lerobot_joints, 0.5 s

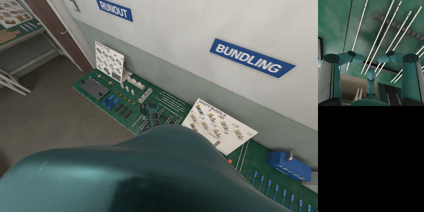R joints -26 8 80 27 -57 136, 422 215 863, 0 0 -100, -47 -88 0, 35, tips 0 -26 137, 23 13 137, -22 13 136. Torso joints 838. Base. Camera 94 16 1714, 45 13 -88, 27 -96 0
{"j1.pos": -26.4, "j2.pos": 8.2, "j3.pos": 79.6, "j4.pos": 26.7, "j5.pos": -56.5, "j6.pos": 135.7, "grip.pos": 23, "thumb_x.pos": 0.0, "thumb_y.pos": -25.7, "thumb_z.pos": 136.9, "index_x.pos": 22.5, "index_y.pos": 13.0, "index_z.pos": 136.6, "middle_x.pos": -21.8, "middle_y.pos": 12.6, "middle_z.pos": 136.3, "t1.pos": 838.0, "forward.pos": 0.0, "left.pos": 0.0, "turn_left.pos": 0.0}

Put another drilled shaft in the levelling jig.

{"j1.pos": -26.3, "j2.pos": 7.8, "j3.pos": 80.2, "j4.pos": 26.7, "j5.pos": -56.7, "j6.pos": 135.7, "grip.pos": 24, "thumb_x.pos": 0.0, "thumb_y.pos": -25.6, "thumb_z.pos": 136.9, "index_x.pos": 22.3, "index_y.pos": 13.3, "index_z.pos": 136.5, "middle_x.pos": -21.7, "middle_y.pos": 12.4, "middle_z.pos": 136.2, "t1.pos": 838.0, "forward.pos": 44.1, "left.pos": 2.7, "turn_left.pos": 7.2}
